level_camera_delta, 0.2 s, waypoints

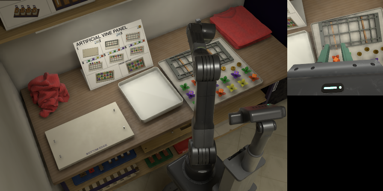R 216 1276 1317, -15 88 45, 95 0 33, 31. Base. Camera 1520, -4 79 61, 100 5 0

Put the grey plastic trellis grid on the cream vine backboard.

R512538534487498495494 B500500500
